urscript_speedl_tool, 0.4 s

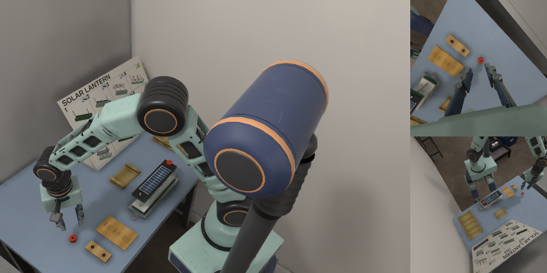R -278 913 493, 1 100 1, -91 1 -42, 38. Base. Camera 1025, 11 70 71, 99 -15 0

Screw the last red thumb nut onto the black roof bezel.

speedl(in_tool([0.004, 0.015, 0.083, -0.01, 0.00, -0.45]), a=5)
rq_move(185)
set_base([0.000, 0.000, 0.000])
